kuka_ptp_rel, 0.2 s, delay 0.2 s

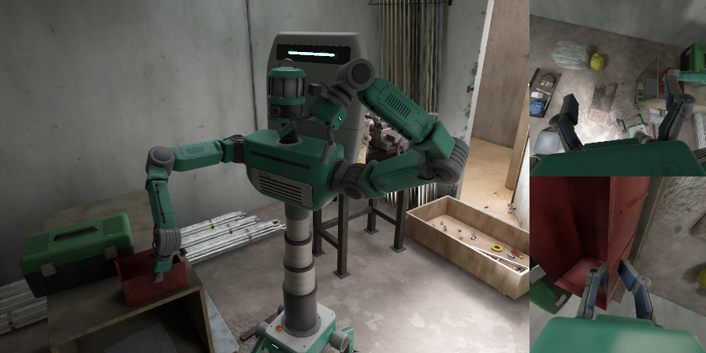R joints 101 17 56 84 -93 -81 90, 579 -218 95, 11 -44 -89, 44 83 -35, 4. L joints 151 59 86 97 110 88 48, 443 347 670, 70 -25 -67, -8 -96 28, 116. Torso joints 404. Base. Camera 1135 854 1007, -67 -61 -43, -65 76 -6

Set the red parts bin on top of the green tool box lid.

R: PTP_REL {A1 1.18, A2 0.34, A3 0.25, A4 0.51, A5 0.81, A6 -0.43, A7 -0.43}
R: GRIP(0.0)
L: PTP_REL {A1 0.06, A2 0.07, A3 0.03, A4 0.08, A5 0.02, A6 0.05, A7 0.03}
